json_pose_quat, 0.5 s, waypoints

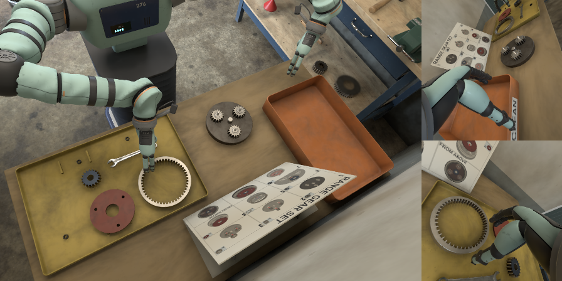R 526 -118 112, 1 0 -100, 88 -48 0, 70, tips 12 -3 105, 20 80 106, 6 81 105. L 438 461 177, 0 0 -100, -64 77 -1, 81, tips 13 10 103, 18 -89 104, 3 -90 105. Base. Camera 833 -184 890, -32 29 -90, 47 88 12
{"right": {"position": [0.526, -0.118, 0.112], "rotation": [0.000, -0.859, -0.512, -0.004], "gripper": 0.070, "thumb": [0.012, -0.003, 0.105], "index": [0.020, 0.080, 0.106], "middle": [0.006, 0.081, 0.105]}, "left": {"position": [0.438, 0.461, 0.177], "rotation": [0.001, -0.341, 0.940, -0.003], "gripper": 0.081, "thumb": [0.013, 0.010, 0.103], "index": [0.018, -0.089, 0.104], "middle": [0.003, -0.090, 0.105]}, "base": [0.000, 0.000, 0.000]}

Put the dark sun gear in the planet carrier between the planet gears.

{"right": {"position": [0.479, -0.310, 0.091], "rotation": [0.000, -0.907, -0.422, 0.001], "thumb": [0.013, -0.003, 0.105], "index": [0.021, 0.080, 0.105]}, "left": {"position": [0.437, 0.461, 0.178]}}
